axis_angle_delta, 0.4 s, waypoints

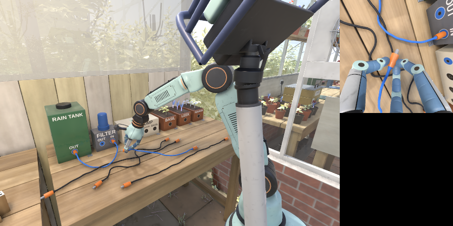R 533 141 73, 38 13 -91, 47 -88 7, 7, tips 0 -24 145, 7 2 148, -3 2 146. Base. Camera -129 603 527, 61 -72 -32, -76 -65 1

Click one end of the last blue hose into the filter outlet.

position: 4.5 3.0 0.0; rotation: -0.06 -0.24 -0.97 22.2; gripper: 3.0; thumb: 0.0 2.5 -1.3; index: -3.6 -1.9 -3.4; middle: 3.2 -1.9 -3.2
base: 0.0 0.0 0.0
